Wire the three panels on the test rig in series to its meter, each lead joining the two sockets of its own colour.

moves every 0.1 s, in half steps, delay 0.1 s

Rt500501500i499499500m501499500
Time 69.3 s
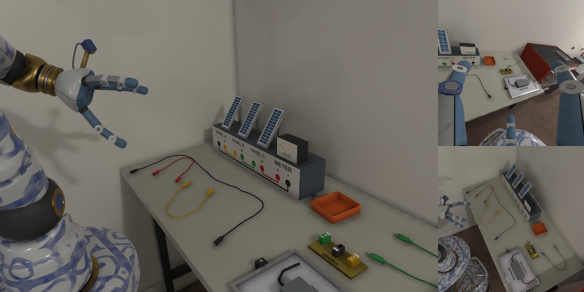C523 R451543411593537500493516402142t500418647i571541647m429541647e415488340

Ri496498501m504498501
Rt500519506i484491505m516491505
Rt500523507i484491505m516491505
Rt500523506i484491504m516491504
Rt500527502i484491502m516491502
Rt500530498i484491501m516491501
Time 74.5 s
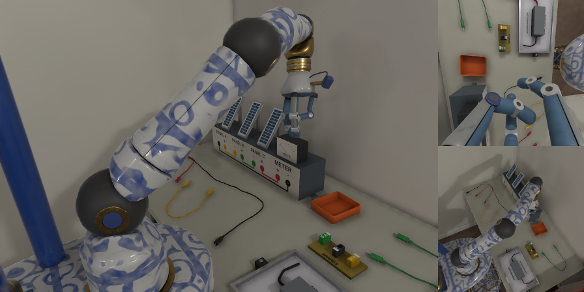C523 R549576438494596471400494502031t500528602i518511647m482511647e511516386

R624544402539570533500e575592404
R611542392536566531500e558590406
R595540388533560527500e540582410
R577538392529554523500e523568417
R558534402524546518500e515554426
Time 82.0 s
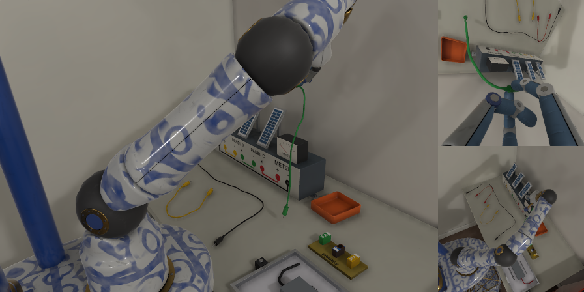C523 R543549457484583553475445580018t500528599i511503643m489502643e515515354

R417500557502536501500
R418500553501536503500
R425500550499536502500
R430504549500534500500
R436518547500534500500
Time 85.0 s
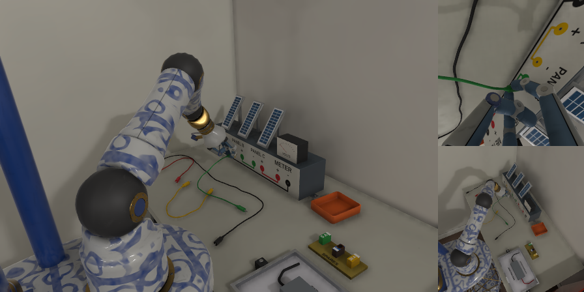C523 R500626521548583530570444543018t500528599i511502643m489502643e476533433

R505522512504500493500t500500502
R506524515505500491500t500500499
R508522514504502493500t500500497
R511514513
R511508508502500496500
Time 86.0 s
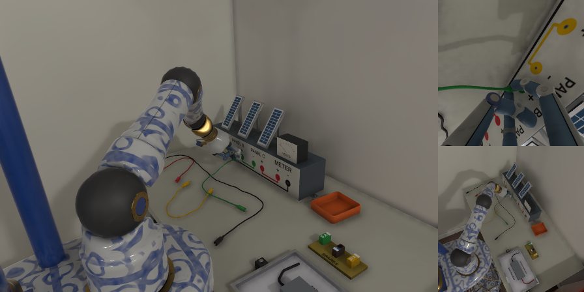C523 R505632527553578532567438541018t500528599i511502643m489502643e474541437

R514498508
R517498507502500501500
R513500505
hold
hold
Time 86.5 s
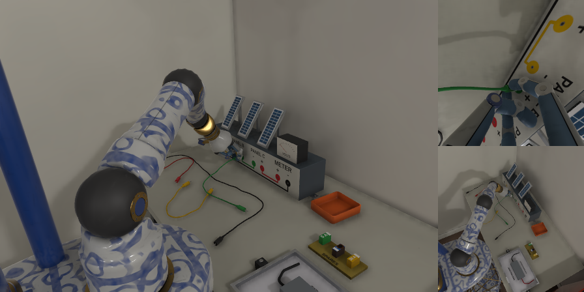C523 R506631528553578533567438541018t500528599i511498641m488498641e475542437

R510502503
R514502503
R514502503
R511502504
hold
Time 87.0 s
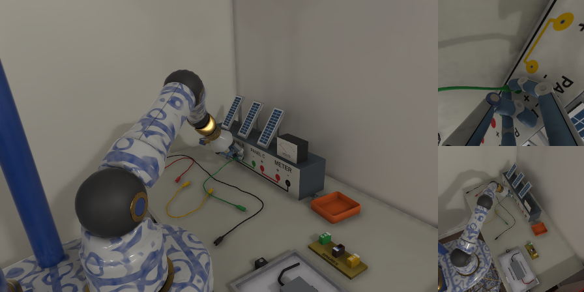C523 R507631529553578533567438541018t500528599i511497641m488497641e475543437

hold
R511500501
hold
hold
R503502499
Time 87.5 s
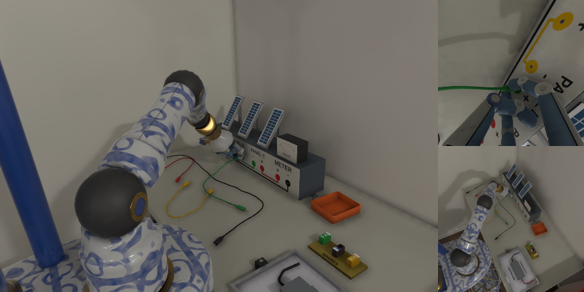C523 R507631529553578533567438541018t500528599i511497641m488497641e475543438

R497502496
R496504495
R496502495
hold
R498500499
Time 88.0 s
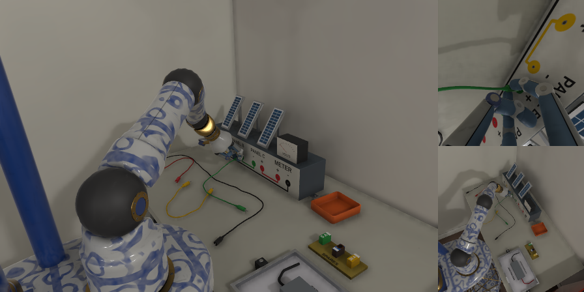C523 R507632528553578533567438540018t500528599i511500642m489500642e475542437

hold
hold
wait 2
Ri506504499m494504499
Rt500500501
Ri507503499m494504499
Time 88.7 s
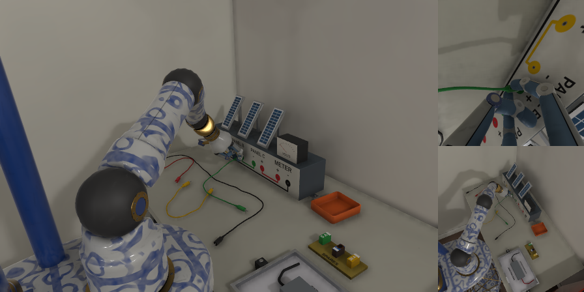C523 R506632528553578533567438540020t500528599i513502642m487502642e474542437

Rt500500502i507504499m494504499
Rt500500502i506506503m495505503
Rt500500502i501505504m499505504
Ri497503503m502503503
Rt500500498i497501502m502502502
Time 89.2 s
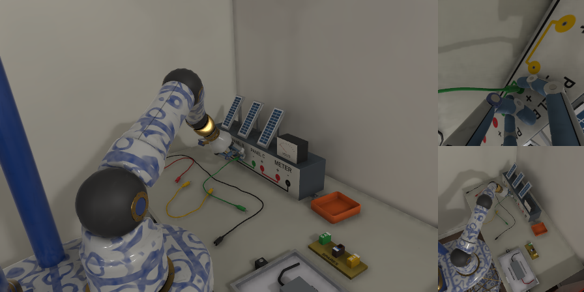C523 R506632528553578533567438540033t500528602i520509644m480509644e474542437

Ri499501502m501501502
hold
hold
hold
R489502492498500499500t500500501
R478502486
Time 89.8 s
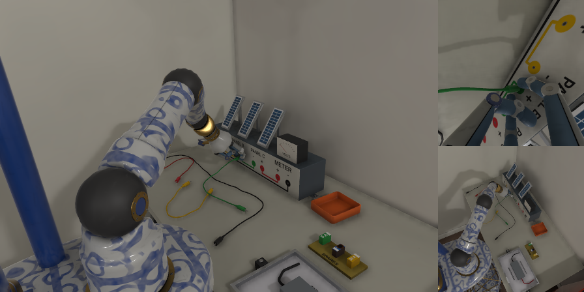C523 R506632528553578533567438540032t500528599i519510646m481511646e474542437

R478502486t500500502
R487502491t500500502
R496500495
hold
hold
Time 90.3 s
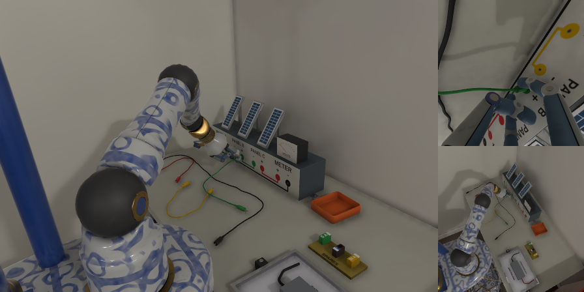C523 R502633525553578532567438541032t500528602i519510646m481511646e472539437

R500500500
Ri493497501m507496501
hold
Ri493496501
Ri492495499m508496499
hold
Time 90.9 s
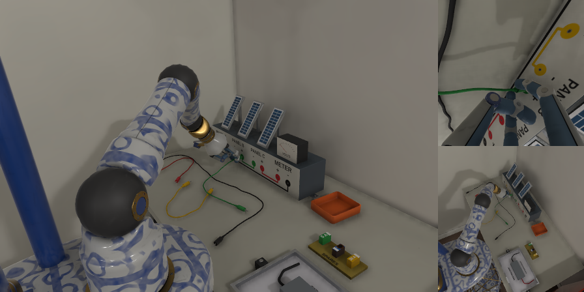C523 R502633525553578532567438541023t500528602i513508648m487507648e472539437

hold
Ri496498498m505497498
Ri493497497m508496497
Rt500500499i491497496m510495496
Rt500500498i489496496m511495496
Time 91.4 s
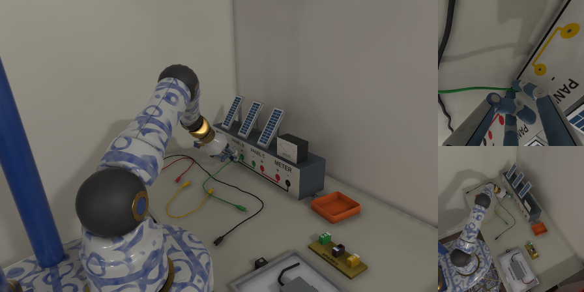C523 R502633525553578532567438541017t500528602i510505647m491505647e472539437

Ri487496494m512495494
Ri485497493m513496493
hold
hold
R504498502
R508498507
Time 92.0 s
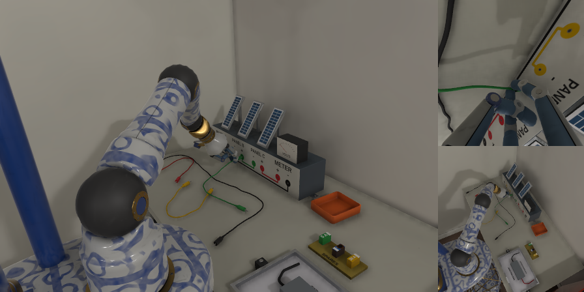C523 R502633525553578532567438541015t500528600i509503648m492503648e472539437

R511498508
R516498509i498503499m502503499
R519496508t500499499i497508499m504508499
R519496506i497512500m504511500
R519496506i498513501
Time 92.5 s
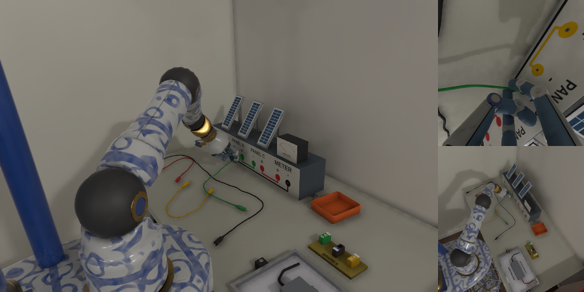C523 R504632527553579532567438541015t500528600i509498646m491498646e473541438

R519498506i498513502m503512502
Rt500501501i499513504m501513504
R515498506
R508500502
R503502499
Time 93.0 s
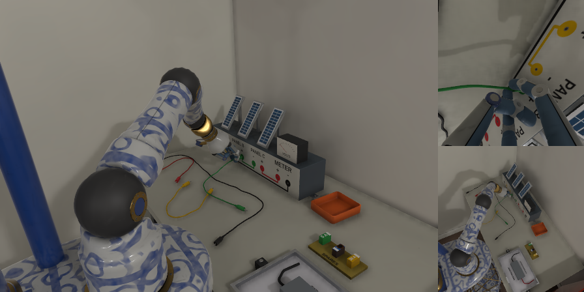C523 R504632527552579532567438541015t500528600i509499646m491498645e473541437

R499502497
R497500496e504498497
R500500496t500499499i496501499m503502499
Ri494499497m505501498
Ri491497495m507499496
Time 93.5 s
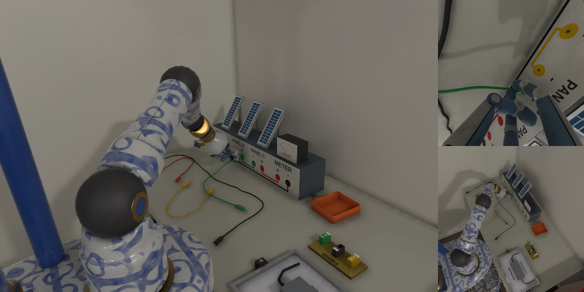C523 R502633526553579532567438541017t500528600i510506648m491505648e473540437

Ri489498494m508499495
Rt500500501i504505500m495506500
Ri505506500m495506500
Rt500501502i505506500m495507500
Rt500501502i506505499m494506499
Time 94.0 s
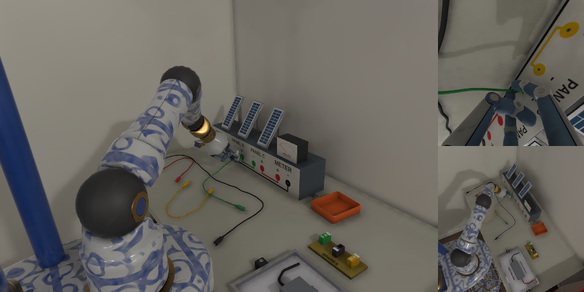C523 R503633526553578532567438541019t500527600i510505646m488506646e473540437

Ri508504501m492506501
Rt500500499i505501502m492504502
Rt500499497i503500501m497500501
Rt500499498m501498500
hold
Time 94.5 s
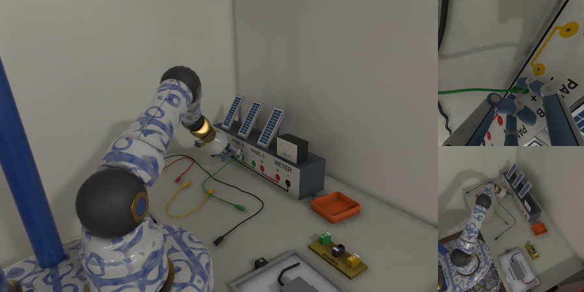C523 R503633526553578532567438541032t500528600i518510647m480512647e473540437

hold
R499500497i500501500
R497500496t500501501
R497500496t500501502
R497500496t500501502
Rt500500502
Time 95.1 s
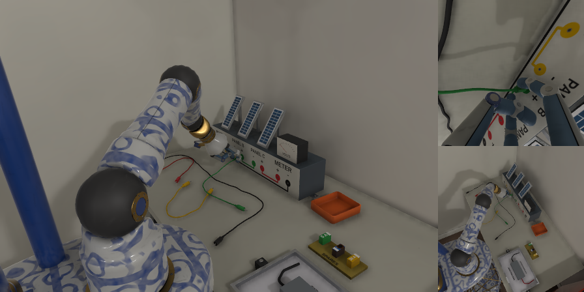C523 R503633525553578532567438541031t500528601i518510647m482511647e473540437

Rt500500501
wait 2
Ri493496500m507496500
Ri494496501m506496501
Ri494496501m506496501
Ri493496499m508496499
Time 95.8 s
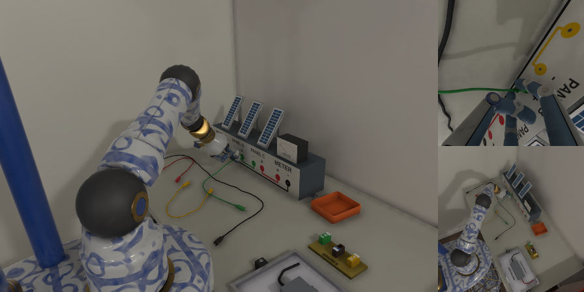C523 R502633525553578532567438541024t500528602i514508648m486508648e473540437

hold
hold
Ri495498499m505497498
Ri492497498m507496497
Rt500500499i490496497m509495497
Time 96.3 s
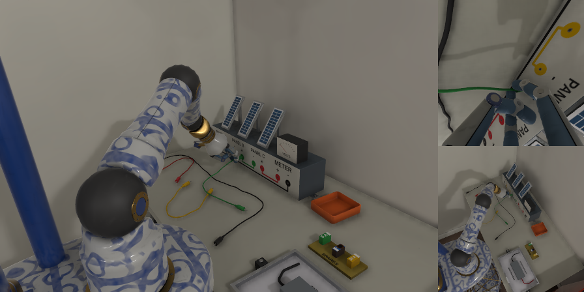C523 R502633525553578532567438541017t500528603i510505648m491505648e473540437

Rt500500498i488496495m511495495
Ri487496494m513496494
Ri488498494m514497493
hold
R504498505
R509498509
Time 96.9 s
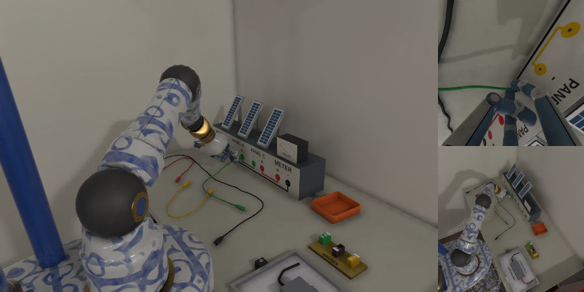C523 R503633525553578532567438541015t500528600i508503648m491503648e473540437

R513498509
R517498507
R519496506t500500499i497507499m503508499
R521496507i496512500m503512500
R521496507t500499499i498513500m501513501
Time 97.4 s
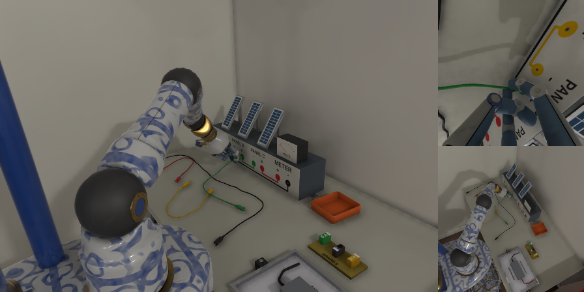C523 R504632527553579532567438541015t500528600i509498646m491497645e474541437

Ri499513502m500514503
R519498506i500514503m498515504
Rt500500501m499514505
hold
hold
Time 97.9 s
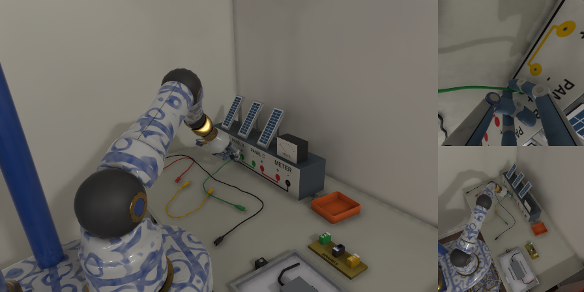C523 R504632527552579532567438541015t500527600i509499645m491498645e474542437

R522500505
R524500506
hold
R524498506
R524498506501500498500
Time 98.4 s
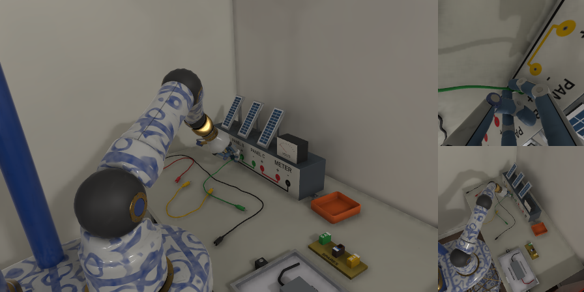C523 R505632527552579532567439541015t500528600i509498644m491497645e474542437

hold
hold
R518500505
R516500504
R511500501
R505500498
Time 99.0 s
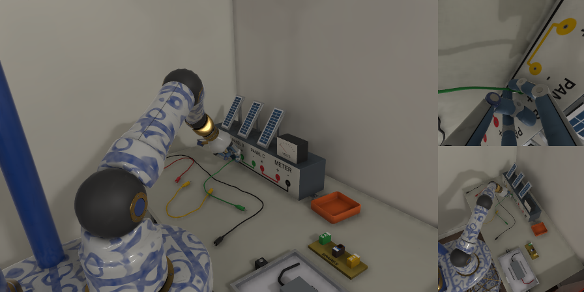C523 R505632527552579532567439542015t500528600i509499645m490498646e475542437

R498502495
R492502493
R493500496t500500499i495501501m505502499
Ri492497500m507498497
Ri493495499m510495494
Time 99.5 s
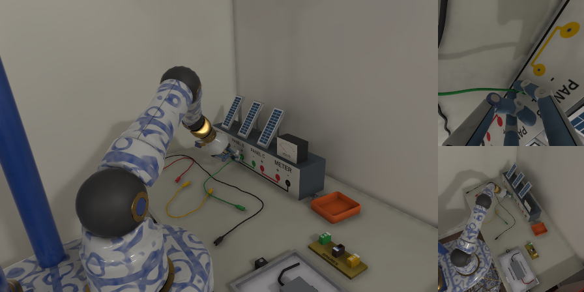C523 R503633526553579532567438541019t500528600i510508648m490507649e473540437

Ri490493496m511494493
Rt500500501i490493494m512493493
Ri492495495m514493492
Rt500501502i507505501m494504500
Rt500501502i506505500m494505500
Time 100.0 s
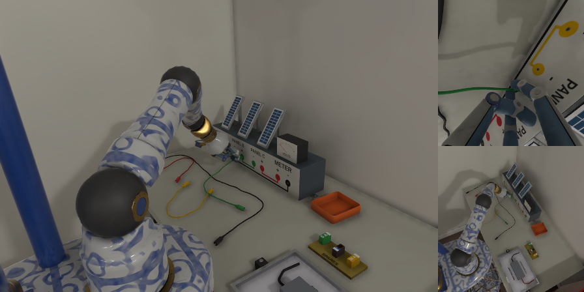C523 R504632526553578533567438541015t500528600i509503649m491503647e473540437

R496500498i505506500
Rt500499498i506505500m494505499
Ri504503499m495504500
Rt500499498m496502500
hold
